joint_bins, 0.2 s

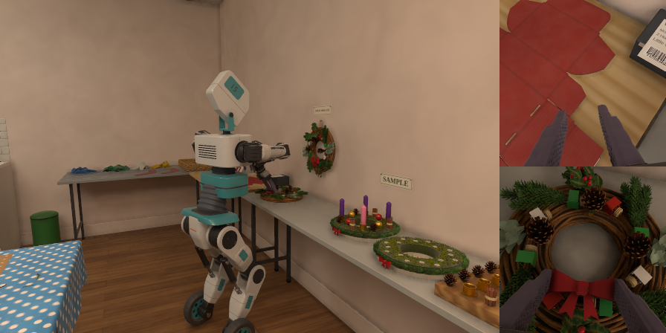R joints 87 -11 -105 74 -119 84 -71, 519 81 59, 49 -16 -86, -31 -95 0, 87. L joints 108 59 -113 90 -107 66 -118, 604 430 168, 45 22 -87, 44 -90 0, 44. Torso joints 294. Base. Camera -1018 -1414 535, 66 74 -14, 75 -67 -2

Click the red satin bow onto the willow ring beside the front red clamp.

128 128 128 128 128 128 128 150 128 128 128 128 128 128 128 87 128 128 128 128
